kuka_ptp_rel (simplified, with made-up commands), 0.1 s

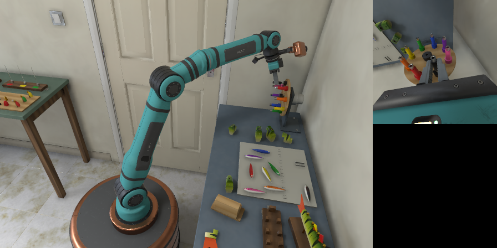R joints -43 18 67 -14 79 42, 709 526 244, 35 0 -94, -3 100 -2, 13. Base. Camera 518 -733 875, -18 77 -61, 97 22 0

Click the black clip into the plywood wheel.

PTP_REL {A1 0.11, A2 0.23, A3 -0.36, A4 0.03, A5 0.09, A6 -0.14}
GRIP(0.2)
